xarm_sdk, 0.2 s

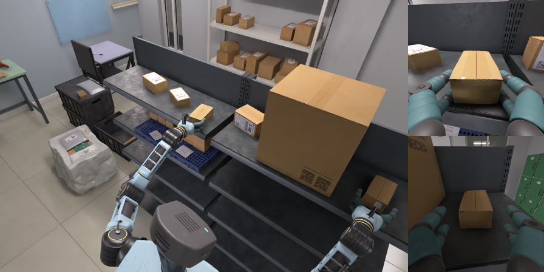R 563 -533 384, 92 -34 -18, -35 -94 0, 102, tips 19 -59 131, 19 59 131, -19 59 131, -19 -59 131. L 779 278 356, 98 -11 -17, -11 -99 0, 72, tips 19 44 131, 19 -44 131, -19 -44 131, -19 44 131. Base. Camera -174 -180 1161, 70 30 -65, 41 -91 1
right.set_servo_cartesian([563.1, -533.2, 383.6, -178.8, -79.8, -21.7])
right.set_gripper_position(773)
right.move_thumb(18.6, -58.8, 131.3)
right.move_index(18.6, 59.0, 131.0)
right.move_middle(-18.6, 59.0, 131.0)
right.move_ring(-18.6, -59.1, 131.0)
left.set_servo_cartesian([778.6, 277.8, 356.2, 179.5, -80.1, -5.6])
left.set_gripper_position(546)
left.move_thumb(18.6, 44.0, 131.1)
left.move_index(18.6, -43.9, 131.0)
left.move_middle(-18.6, -43.9, 131.1)
left.move_ring(-18.6, 44.0, 131.0)
base.move(0.0, 0.0, 0.0)

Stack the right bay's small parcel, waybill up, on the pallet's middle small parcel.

right.set_servo_cartesian([598.5, -545.3, 360.6, -179.4, -79.9, -21.1])
right.set_gripper_position(775)
right.move_thumb(18.6, -58.7, 131.4)
right.move_index(18.6, 58.9, 131.5)
right.move_middle(-18.6, 58.9, 131.5)
right.move_ring(-18.6, -58.9, 131.5)
left.set_servo_cartesian([779.3, 277.5, 356.0, 179.5, -80.1, -5.6])
left.set_gripper_position(432)
left.move_thumb(18.6, 34.7, 130.4)
left.move_index(18.6, -28.1, 130.2)
left.move_middle(-18.6, -28.1, 130.2)
left.move_ring(-18.6, 28.1, 130.2)
